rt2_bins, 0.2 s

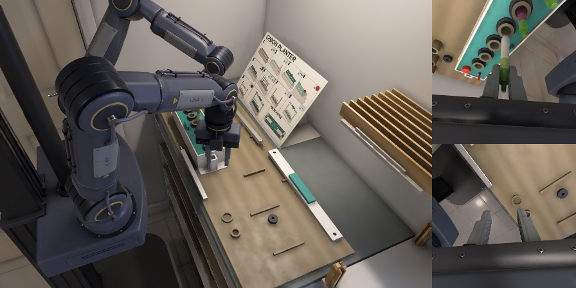R 382 -179 213, -1 0 -100, 86 -51 0, 38. L 421 99 191, -20 36 -91, -87 -49 0, 12. Base. Camera 144 -745 854, 28 67 -69, 93 -38 0

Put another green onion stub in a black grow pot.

0 128 128 128 128 128 128 167 128 128 124 128 128 128 234 128 128 128
